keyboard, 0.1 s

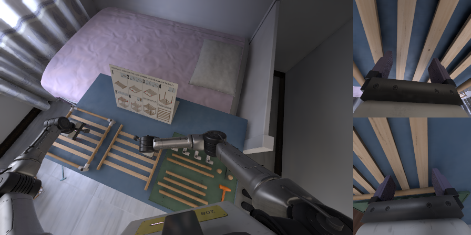R -145 763 83, 0 100 -1, 34 1 94, 84. L -615 755 188, 0 100 0, -34 0 -94, 84. Base. Camera 783, 0 93 36, 100 0 0

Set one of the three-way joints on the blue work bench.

R> d11 r18 w2 L> d11 r17 s1 q4 x34
